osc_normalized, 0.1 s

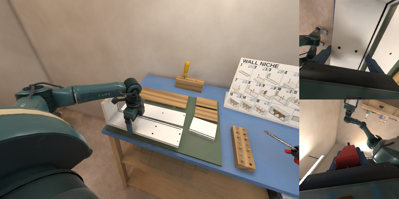R 460 -184 1033, -16 95 25, -88 -2 -48, 42. L 427 369 853, 0 0 -100, 97 24 0, 100. Base. Head 36 38. Camera 100 51 1353, 64 46 -62, 58 -81 0

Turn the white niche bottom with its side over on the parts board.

[0.000, 0.000, 0.000, 0.000, 0.000, 0.000, 0.42, 0.000, -0.002, 0.004, -0.001, 0.003, 0.008, -0.63, 0.000, 0.000, 0.000, 0.000, 0.000]
